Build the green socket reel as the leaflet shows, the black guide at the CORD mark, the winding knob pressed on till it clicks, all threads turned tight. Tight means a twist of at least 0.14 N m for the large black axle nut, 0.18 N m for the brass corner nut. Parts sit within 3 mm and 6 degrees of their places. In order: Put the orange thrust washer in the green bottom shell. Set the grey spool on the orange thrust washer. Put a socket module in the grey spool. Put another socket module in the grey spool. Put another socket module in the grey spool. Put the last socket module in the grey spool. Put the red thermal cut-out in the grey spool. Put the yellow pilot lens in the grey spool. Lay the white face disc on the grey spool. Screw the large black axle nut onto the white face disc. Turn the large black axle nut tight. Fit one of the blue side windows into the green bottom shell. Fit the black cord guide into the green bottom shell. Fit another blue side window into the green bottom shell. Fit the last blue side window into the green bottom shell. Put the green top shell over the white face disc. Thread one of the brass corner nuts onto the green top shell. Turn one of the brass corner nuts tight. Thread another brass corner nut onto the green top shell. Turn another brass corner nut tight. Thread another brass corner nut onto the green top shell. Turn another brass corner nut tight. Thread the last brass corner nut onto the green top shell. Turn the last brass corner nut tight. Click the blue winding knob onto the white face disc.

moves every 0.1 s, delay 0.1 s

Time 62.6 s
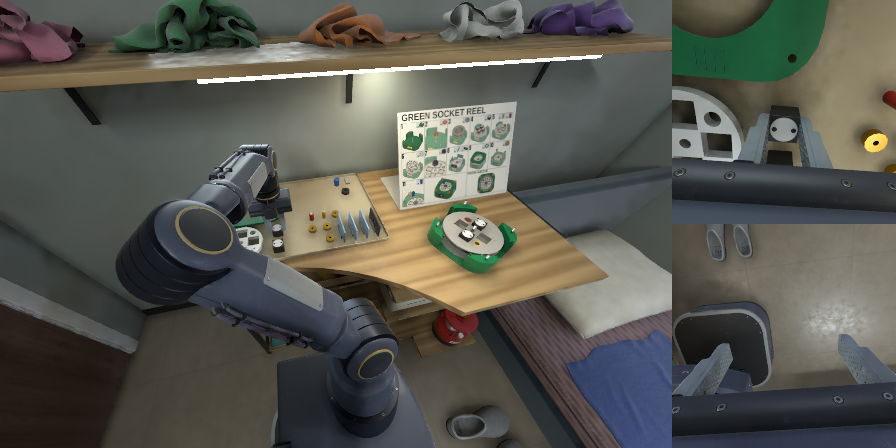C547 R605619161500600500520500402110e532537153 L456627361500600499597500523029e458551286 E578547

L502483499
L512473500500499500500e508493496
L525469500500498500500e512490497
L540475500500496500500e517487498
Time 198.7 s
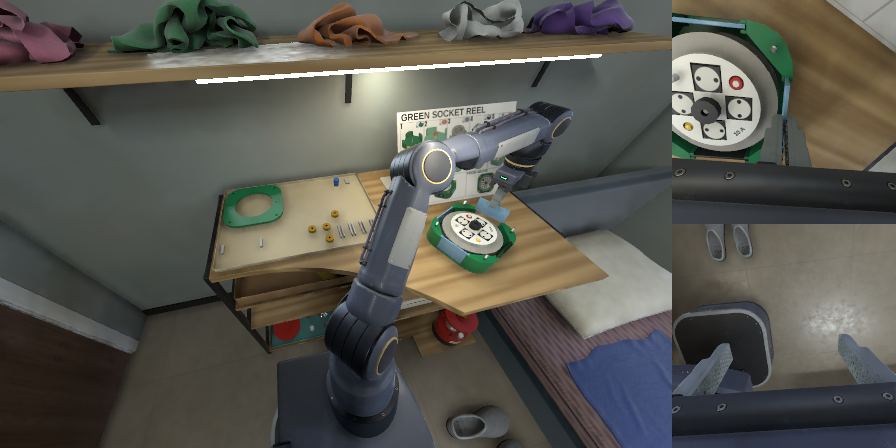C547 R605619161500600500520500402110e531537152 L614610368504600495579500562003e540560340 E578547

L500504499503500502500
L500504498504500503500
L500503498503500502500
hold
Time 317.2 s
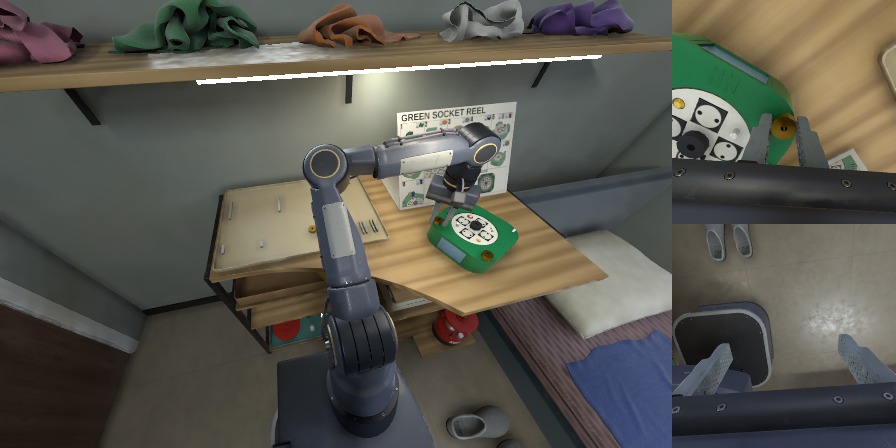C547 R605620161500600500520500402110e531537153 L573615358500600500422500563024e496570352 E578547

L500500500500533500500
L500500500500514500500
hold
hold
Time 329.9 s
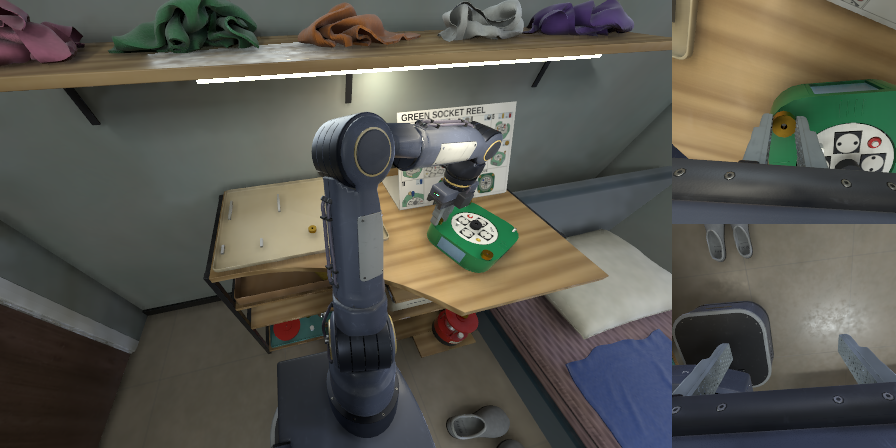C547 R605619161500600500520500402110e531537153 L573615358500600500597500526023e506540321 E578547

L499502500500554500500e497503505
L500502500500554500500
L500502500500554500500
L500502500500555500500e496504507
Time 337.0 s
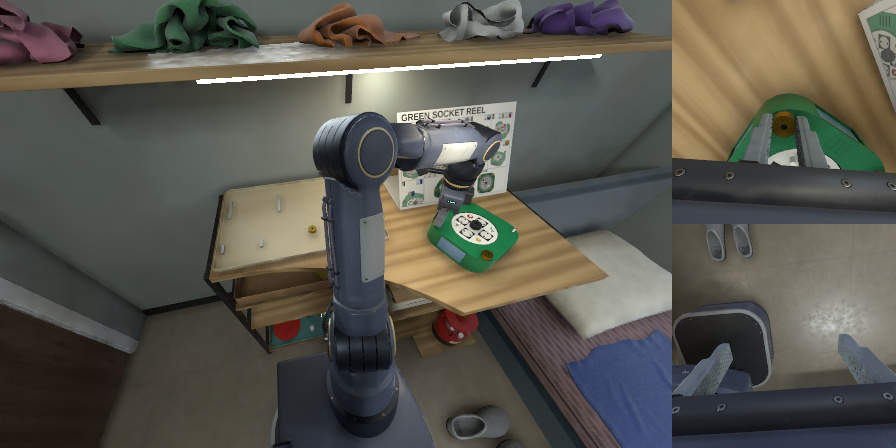C547 R605620161500600500520500402110e531537153 L573615358500600500541500591023e506540319 E578547

L499500500500533500500
L500501500500548500500
L500501500500554500500
L500502500500555500500e497503505
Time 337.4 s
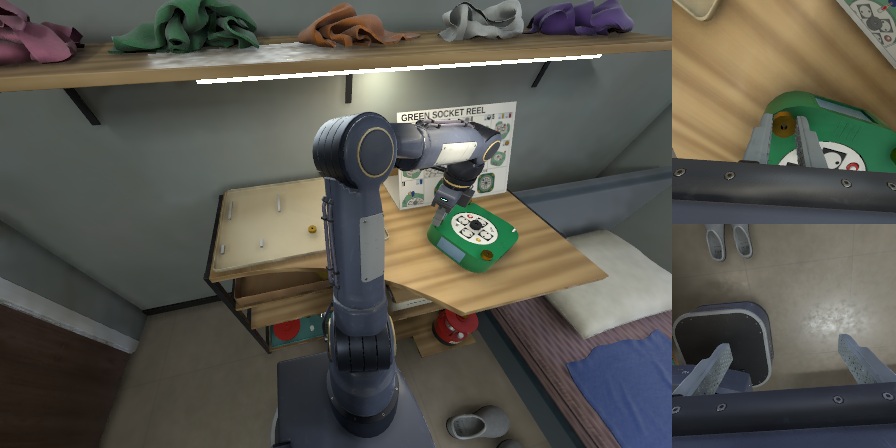C547 R605620161500600500520500402110e531537153 L573615358500600500579500561023e506540320 E578547

L499502500500555500500
L499502500500553500500
L500502500501554500500e497503505
L500502500501554500500
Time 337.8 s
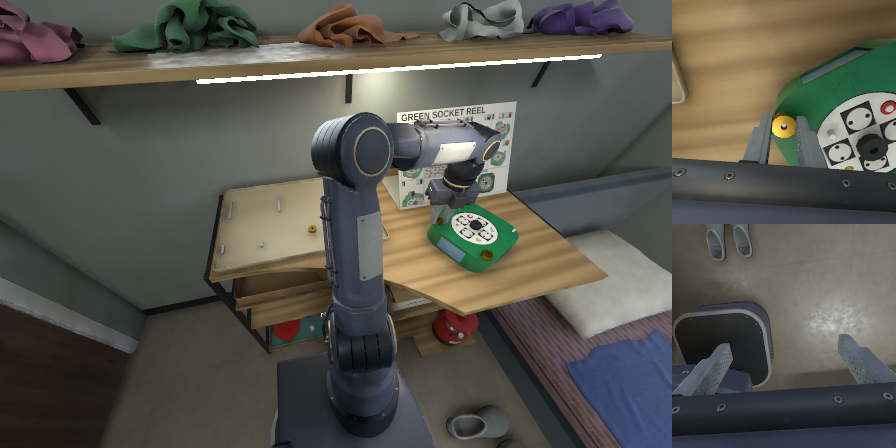C547 R605620161500600500520500402110e531537153 L573615358500600500599500487023e505541321 E578547

L500502500500554500500
L500502500500555500500e495505508
L500502500500554500500
L500502500500554500500e493507511
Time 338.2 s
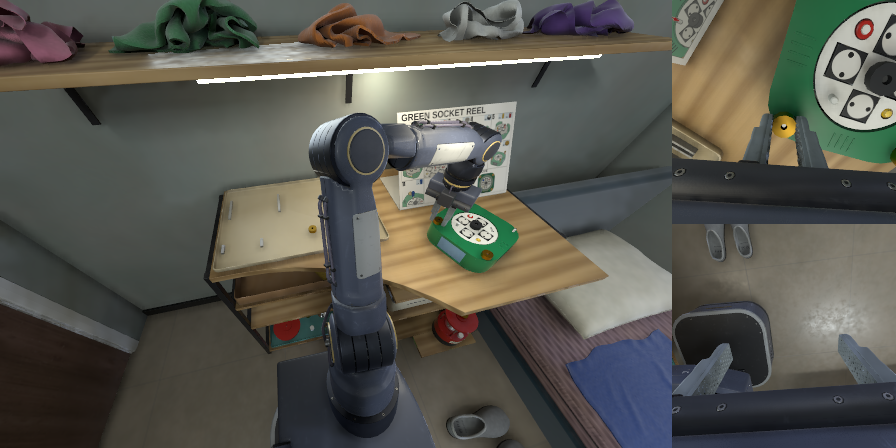C547 R605619161500600500520500402110e531537153 L573615358500600500561500421023e504542324 E578547

L500502500500555500500
L500502500500555500500e491511515
L500502500501556500500
L500502500501555500500e490516520
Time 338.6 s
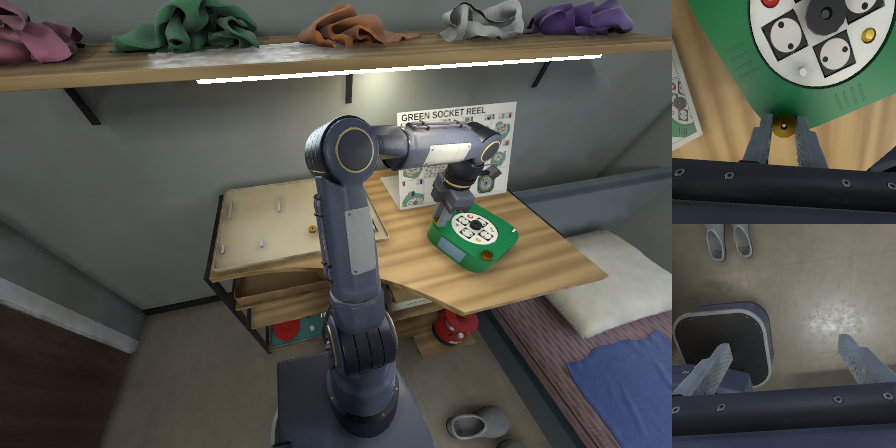C547 R605619161500600500520500402110e531537153 L573615358500600500487500401023e501546329 E578547

L500502500500554500500
L500502500500554500500
L500502500500555500500
L500502499500555500500e493523523
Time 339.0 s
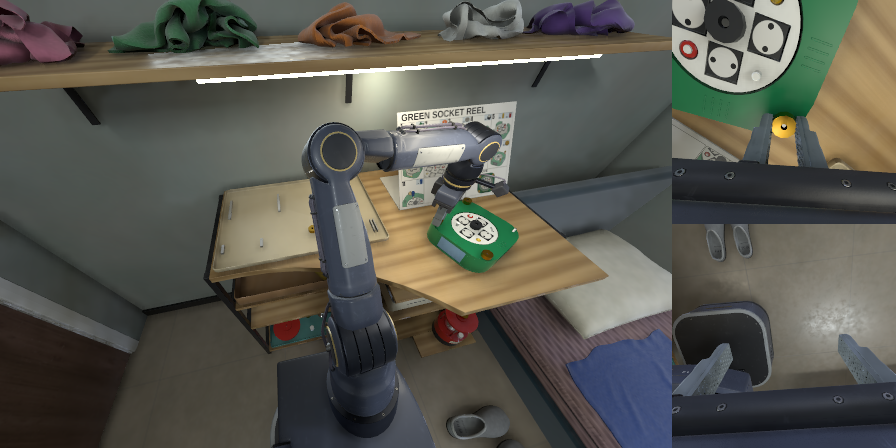C547 R605619161500600500520500402110e531537153 L573615358500600500421500439023e497553338 E578547

L500502499500554500500
L500502499500555500500
L500502499500554500500
L500502500500555500500
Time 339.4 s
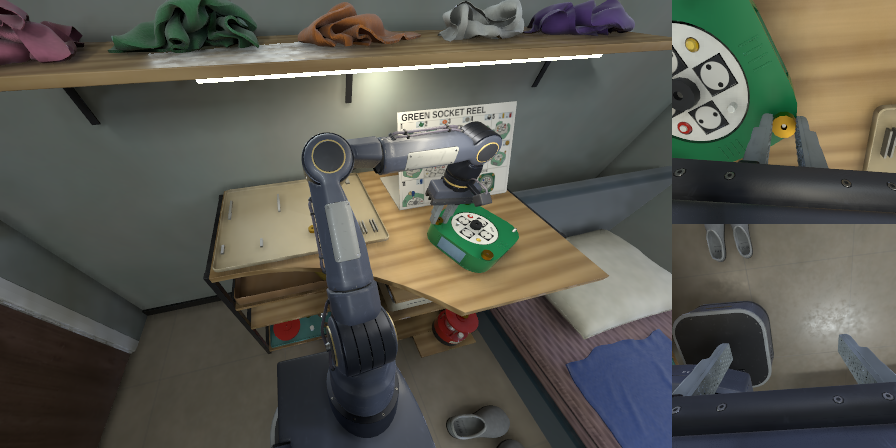C547 R605619161500600500520500402110e531537153 L573615358500600500401500512023e496562346 E578547

L500502500500554500500e500526520
L500502500500554500500
L500502499500555500500
L500502499500543500500
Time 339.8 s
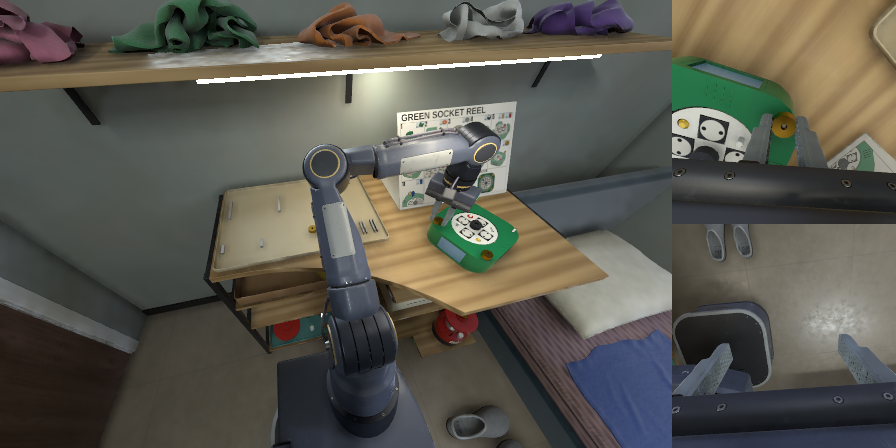C547 R605619161500600500520500402110e531537153 L573615358500600500438500579023e496572353 E578547

L500502499500522500500
hold
hold
L499502500500500500515
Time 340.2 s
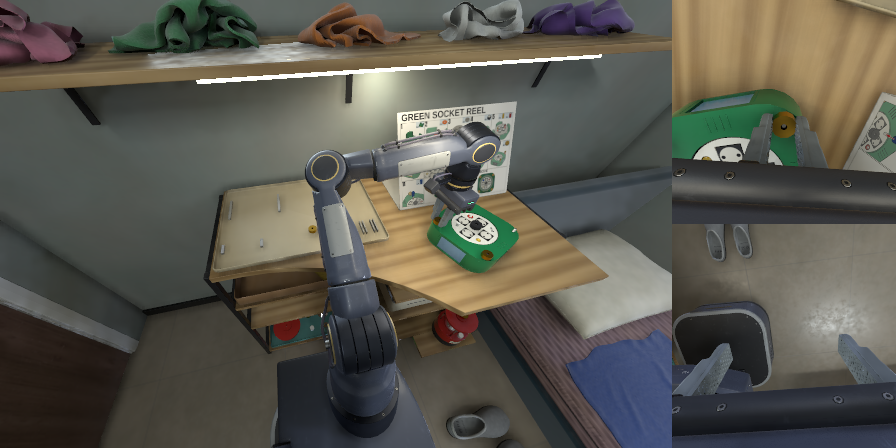C547 R605619161500600500520500402110e531537153 L573615358500600500464500593023e497574354 E578547

hold
hold
hold
L500499499
L500499500
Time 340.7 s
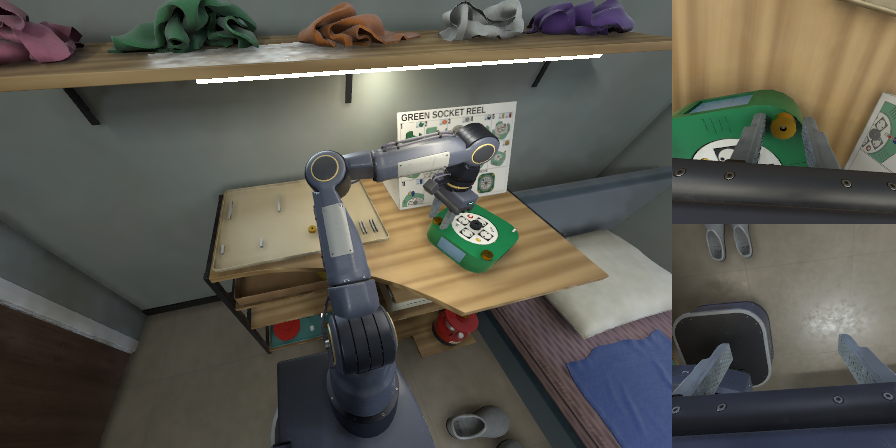C547 R605619161500600500520500402110e531537152 L572616358500600500464500593038e496574354 E578547

L500499500500496500500
L499499500500478500500
L499498500500458500500e498485491
L499498500500448500500
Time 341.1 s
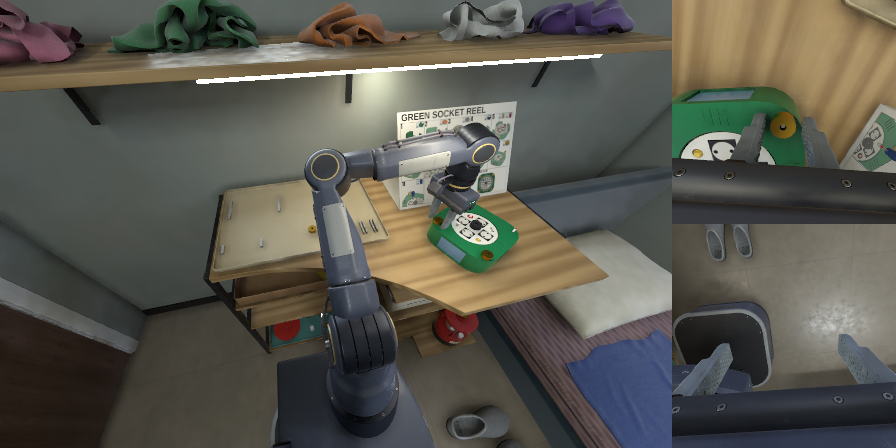C547 R605619161500600500520500402110e531537152 L573616359500600500438500578038e496571353 E578547

L500498500500446500500
L500498499500445499500
L499499499500446499500
L499499499500446500500
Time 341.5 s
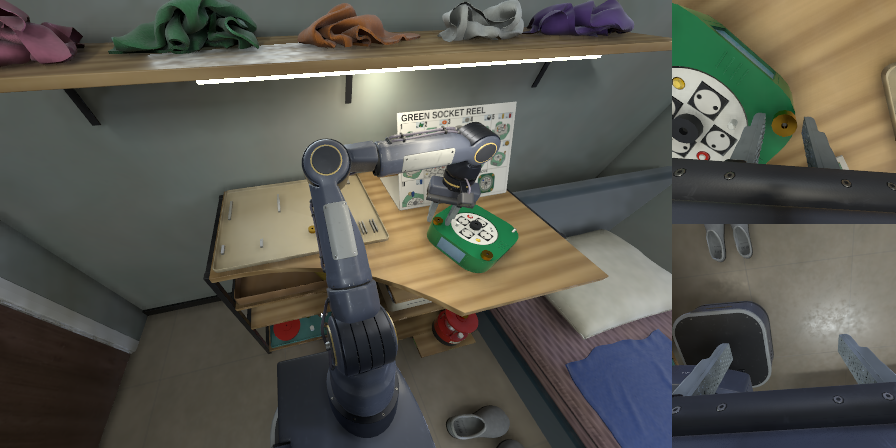C547 R605620161500600500520500402110e531537153 L573616358501600500401500511038e495562345 E578547

L499499500500446500500e504481482
L500499500500445500500
L499499500500445500500
L500499499500445500500
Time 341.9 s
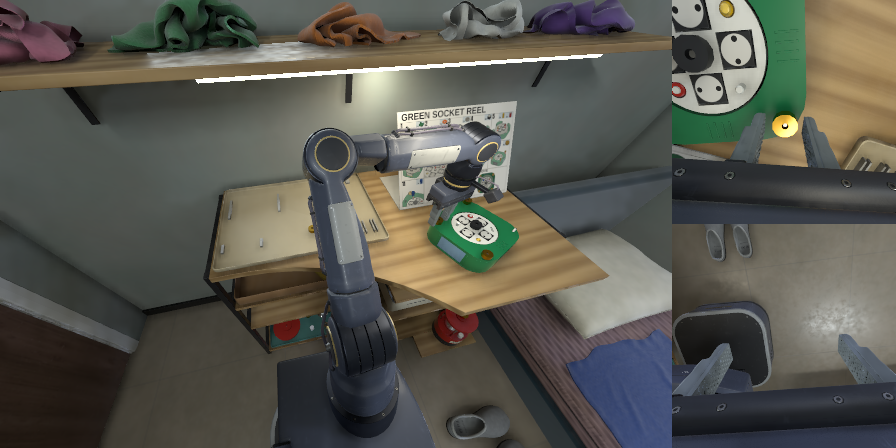C547 R605619161500600500520500402110e531537152 L573615359500600500421500438038e498553337 E578547

L499499499500446499500e507482480
L499499499500447499500
L499499500500446500500
L500499500500446500500
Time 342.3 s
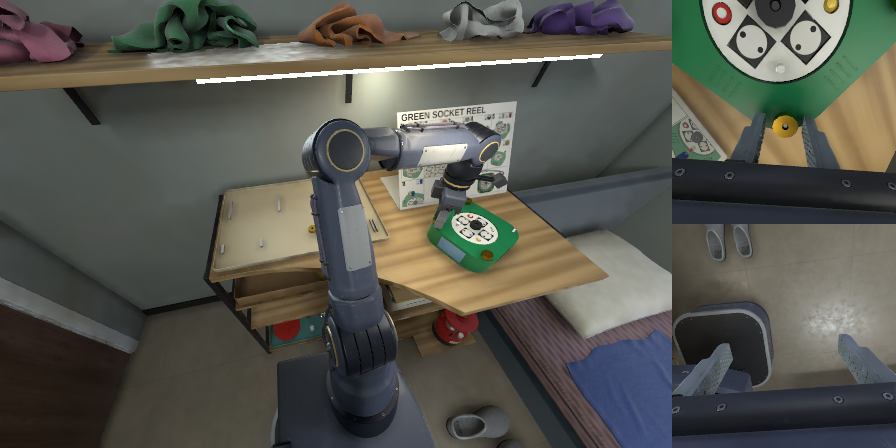C547 R605619161500600500520500402110e531537153 L573615359500600500489500401038e501546329 E578547

L500499500500447500500e507491488
L499499500500446499500
L499500500500446499500
L499500499500445500500e504496494
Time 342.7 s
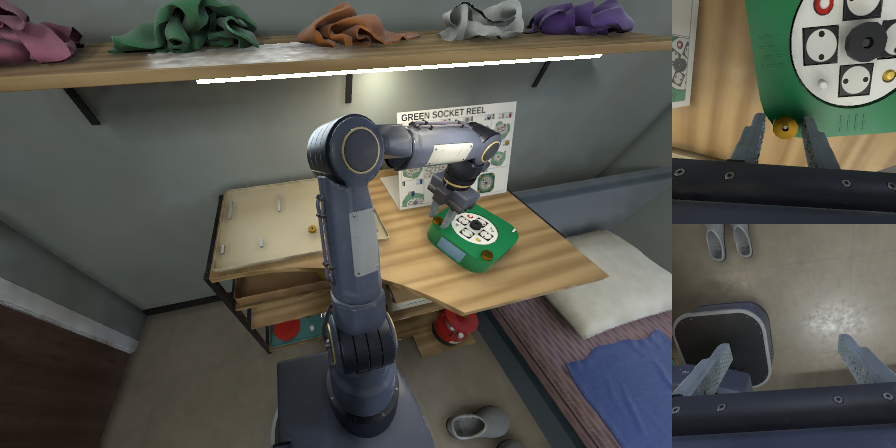C547 R605619161500600500520500402110e531537153 L573615359500600501561500421038e504542323 E578547

L499499499499445500500
L499499500499446499500
L500499500500445499500
L500500499500445500500
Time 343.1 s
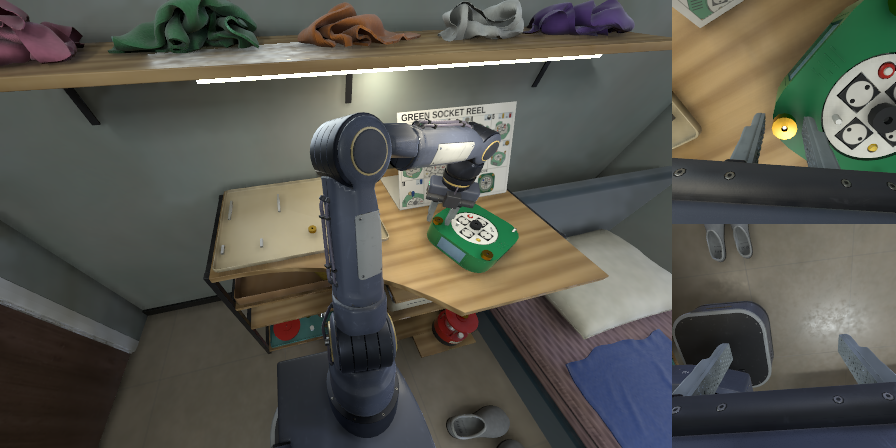C547 R605620161500600500520500402110e531537153 L573615359501600500599499486038e506541321 E578547

L499499500500445500500
L499499500500445500500e501500499
L499499500500446500500
L499500499500445500500
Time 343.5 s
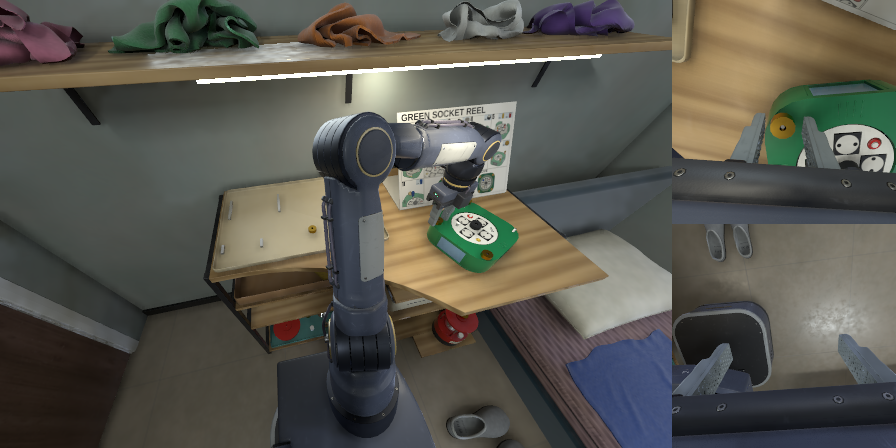C547 R605619161500600500520500402110e531537153 L573615359500600500585500552038e506540320 E578547

L500499499500448499500
L500499499500467499500
L499500500500487500500
hold
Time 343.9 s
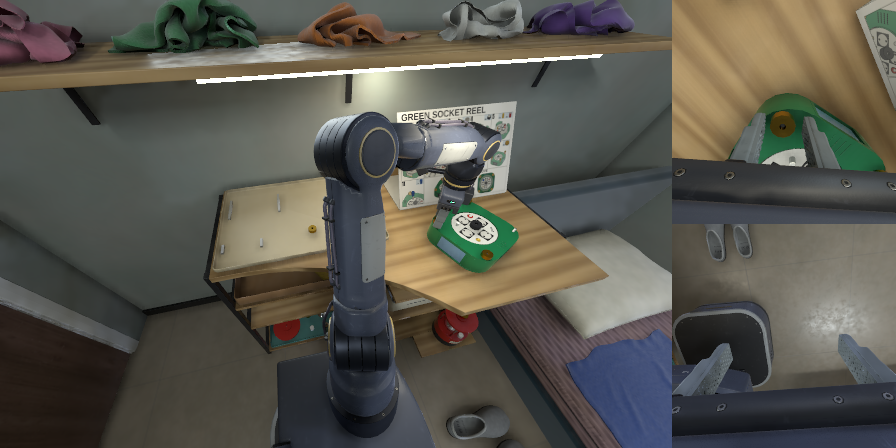C547 R605619161500600500520500402110e531537153 L573615358500600500541500591038e507539319 E578547

L499500500500500500462
hold
hold
hold
hold
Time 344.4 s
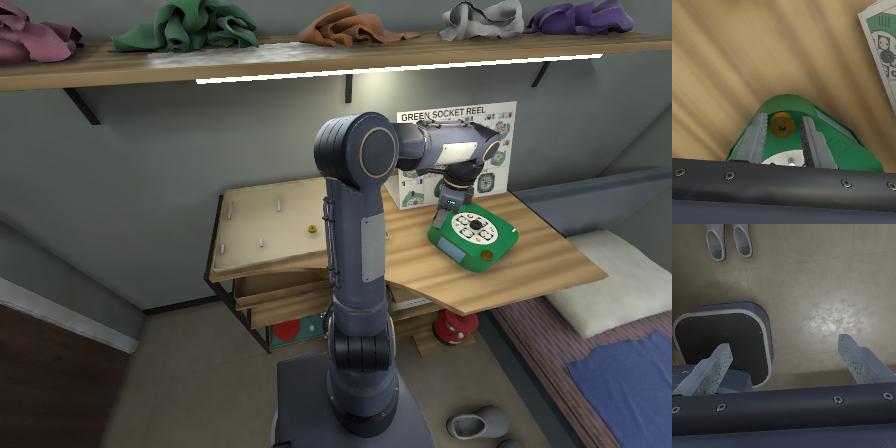C547 R605619161500600500520500402110e531537153 L573615358500600500541500591023e507540319 E578547

hold
L500499500500504500500
L500499500500523500500
L500500500500544500500e497502504
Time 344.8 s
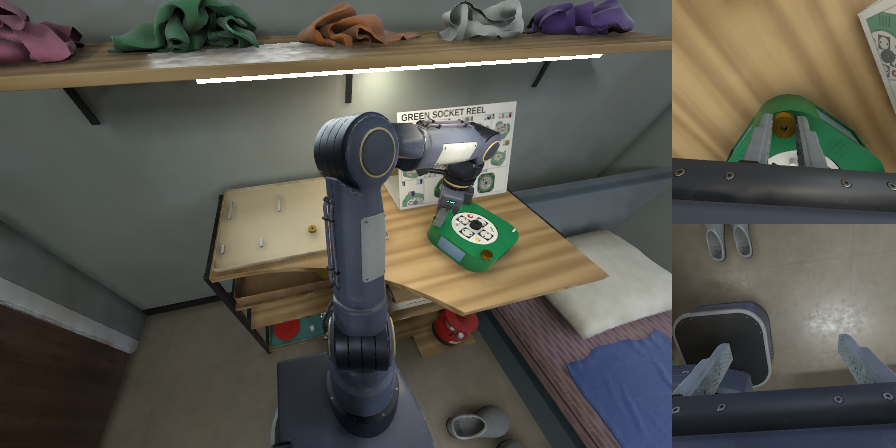C547 R605619161500600500520500402110e531537153 L573615359500600500543500590023e507540319 E578547

L500500500500555500500
L499501500500556500500
L499501500500557500500
L499501500500556500500e496503505
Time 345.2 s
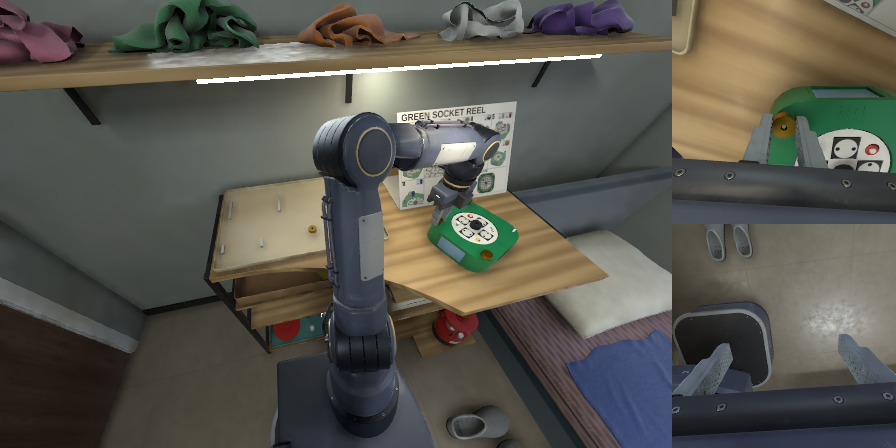C547 R605619161500600500520500402110e531537153 L573615359500600500595500533023e506540321 E578547

L499501499500556500500
L499501499500557500500
L499501499500557500500e496503506
L499501500501557500500
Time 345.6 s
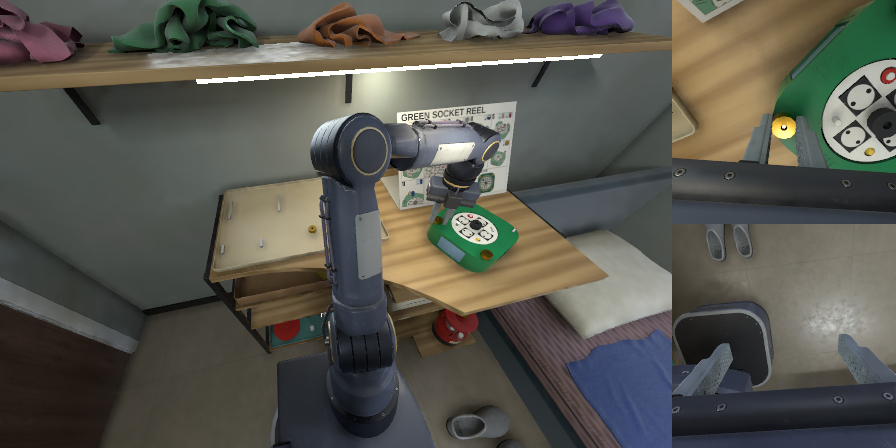C547 R605619161500600500520500402110e531537153 L573616359500600500588500453023e505542323 E578547

L499502500501556500500e494506509
L499502500500557500500
L499502500500556500500
L499503500500557500500e492511515
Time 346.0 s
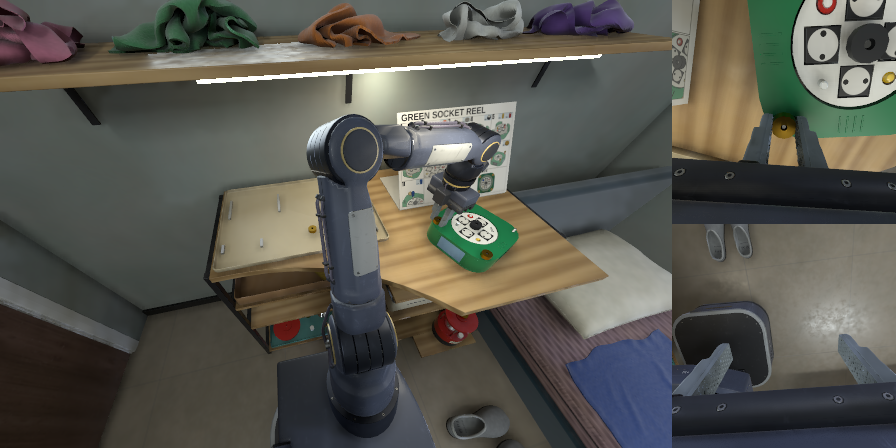C547 R605620161500600500520500402110e531537153 L573616359500600500528500404023e502544327 E578547

L499503500500557500500
L499504500500557500500e490517521
L499504500500557500500e490519523
L499505500501557500500e491521524
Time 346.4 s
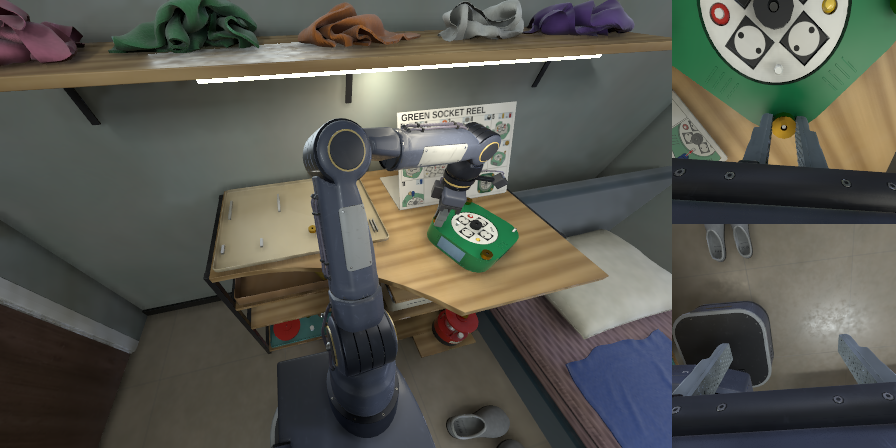C547 R605619161500600500520500402110e531537153 L573616359500600500449500414023e499550334 E578547

L499505500501557500500
L499505500500556500500
L499505500500556500500
L499505500500557500500
